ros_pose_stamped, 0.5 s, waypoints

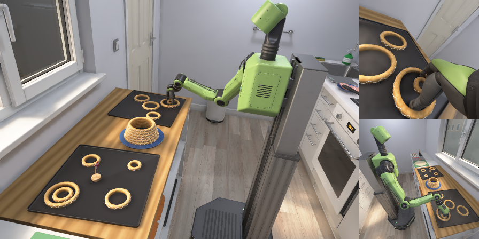R 551 -424 21, -1 1 -100, 59 -80 -2, 49, tips 14 5 125, 15 94 127, 6 44 74, -10 40 66. Base. Camera 209 1074 758, 15 -86 -49, -97 -22 7
pose: {position: {x: 0.5513, y: -0.4238, z: 0.0209}, orientation: {x: -0.950, y: -0.313, z: 0.003, w: 0.007}}
gripper: {position: 0.0485}
thumb: {thumb_x: 0.0139, thumb_y: 0.0053, thumb_z: 0.1248}
index: {index_x: 0.0149, index_y: 0.0941, index_z: 0.1270}
middle: {middle_x: 0.0064, middle_y: 0.0436, middle_z: 0.0744}
ring: {ring_x: -0.0101, ring_y: 0.0404, ring_z: 0.0662}
base: {forward: 0.0000, left: 0.0000, turn_left: 0.000}

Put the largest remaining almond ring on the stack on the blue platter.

pose: {position: {x: 0.5532, y: -0.4233, z: 0.0429}, orientation: {x: -0.953, y: -0.302, z: 0.002, w: 0.008}}
gripper: {position: 0.0649}
thumb: {thumb_x: 0.0141, thumb_y: -0.0055, thumb_z: 0.1237}
index: {index_x: 0.0149, index_y: 0.1030, index_z: 0.1244}
middle: {middle_x: 0.0066, middle_y: 0.0437, middle_z: 0.0738}
ring: {ring_x: -0.0104, ring_y: 0.0406, ring_z: 0.0658}
